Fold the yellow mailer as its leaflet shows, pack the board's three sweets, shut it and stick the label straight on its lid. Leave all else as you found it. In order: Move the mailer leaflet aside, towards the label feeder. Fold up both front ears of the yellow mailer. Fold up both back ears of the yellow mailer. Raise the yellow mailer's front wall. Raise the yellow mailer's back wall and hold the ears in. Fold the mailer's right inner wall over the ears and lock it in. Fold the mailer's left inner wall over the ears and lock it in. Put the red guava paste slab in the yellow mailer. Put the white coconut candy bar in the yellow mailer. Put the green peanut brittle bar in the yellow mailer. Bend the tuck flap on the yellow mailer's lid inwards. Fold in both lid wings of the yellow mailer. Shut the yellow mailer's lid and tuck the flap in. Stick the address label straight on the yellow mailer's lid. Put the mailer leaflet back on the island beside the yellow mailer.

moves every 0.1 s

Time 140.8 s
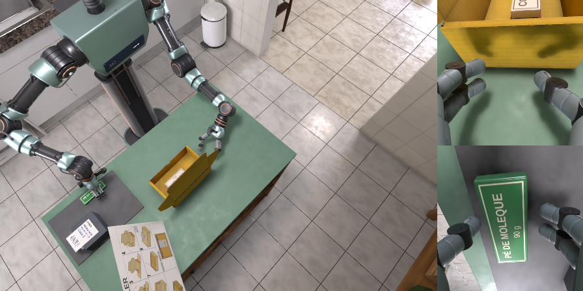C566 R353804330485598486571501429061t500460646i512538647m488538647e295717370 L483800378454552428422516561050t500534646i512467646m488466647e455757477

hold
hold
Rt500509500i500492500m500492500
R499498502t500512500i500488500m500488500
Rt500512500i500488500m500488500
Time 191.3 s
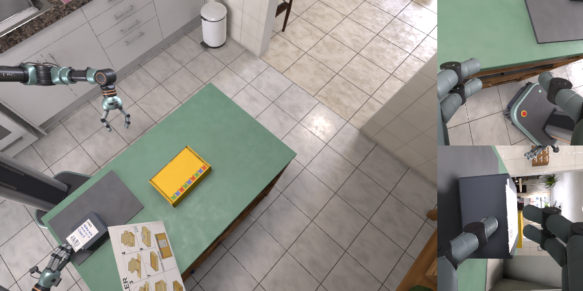C566 R346790265537511592508401508025t500478645i512521646m488521646e260752249 L378778401509571430416467456059t500539646i512462646m488462647e293745451

R509500511t500501500i500500501m500500501
R503499505t500505498i500497499m500497499
R500499501t500501501i500499501m500498501
Rt500502500i500498500m500498500
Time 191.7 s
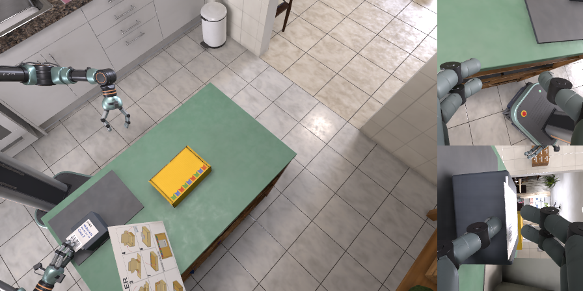C566 R347790267537511592508401508019t500482644i512518646m488518646e262752251 L378778401509571430416467456059t500539646i512462646m488462647e293745451

Rt500505499i500495499m500495499
Rt500503501i500495500m500495500
Rt500503501
Rt500502502i500497501m500497501
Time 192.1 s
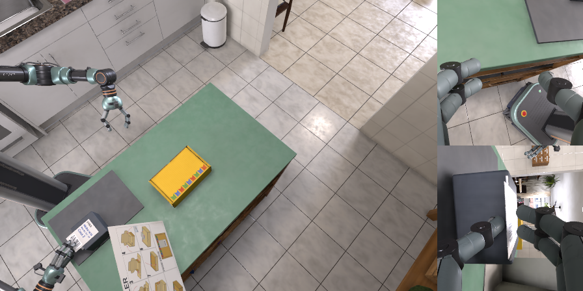C566 R347790267537511592508401508011t500486645i512514646m488514646e263752251 L378778401509571430416467456059t500539646i512462646m488462647e293745451

Rt500504500i500496500m500496500
Rt500505500i500495500m500495500
Rt500506500i500495500m500495500
Rt500505500i500495500m500495500
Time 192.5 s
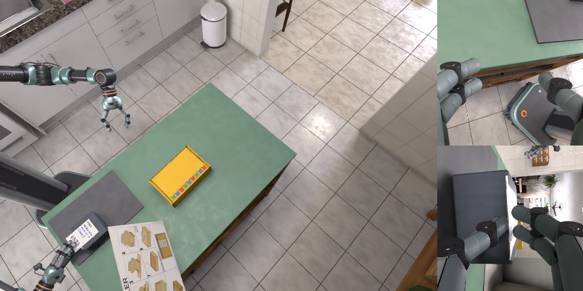C566 R347790267537511592508401508001t500491646i512509647m488509647e263752251 L378778401509571430416467456059t500539646i512462646m488462647e293745451

Rt500505500i500495500m500495500
Rt500502499i500499499m500498499
Rt500507497i500495498m500495498
Rt500511494i500492496m500492496
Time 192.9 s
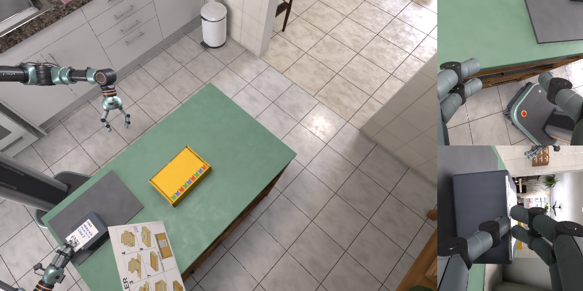C566 R347790267537511592508401508000t500493646i512508647m488508647e262752251 L378778401509571430416467456059t500539646i512462646m488462647e293745451

Rt500513494i500491496m500490496
Rt500513494i500490496
Rm500490496
hold
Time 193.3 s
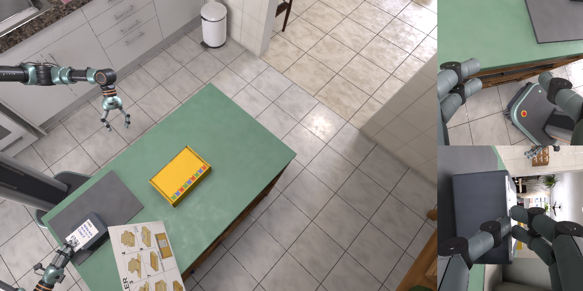C566 R347790267537511592508401508000t500494645i512507646m488507646e262752251 L378778401509571430416467456059t500539646i512462646m488462647e293745451

Rt500511494
R499498500
R499492500
R499485500
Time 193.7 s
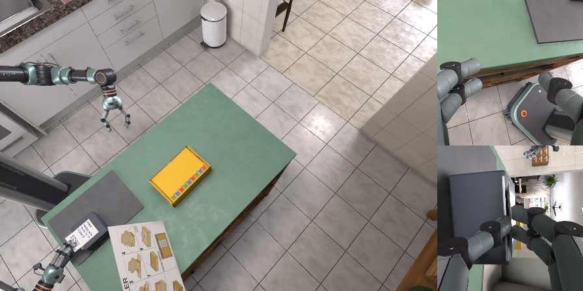C566 R347788267537511592508401508000t500494645i512507646m488506646e262752251 L378778401509571430416467456059t500539646i512462646m488462647e293745451

R498477500
R498471499
R498465500
R499464500
